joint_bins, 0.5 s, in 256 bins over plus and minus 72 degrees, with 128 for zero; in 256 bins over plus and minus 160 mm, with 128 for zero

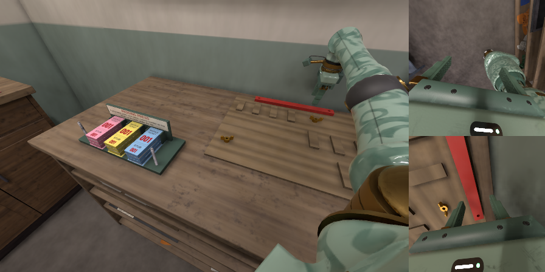R joints 96 73 -45 28 94 -118 -41, 400 -796 71, 6 -13 -99, 49 -86 14, 56. L joints -33 76 64 139 146 -136 89, 320 403 58, 0 0 -100, 0 -100 0, 110. Torso joints 196. Base. Head -37 41. Camera 199 -50 386, 60 -45 -66, -60 -80 0

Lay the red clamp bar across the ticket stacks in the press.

124 121 128 130 130 128 137 98 128 128 128 128 128 128 128 255 128 128 128 128 128 128
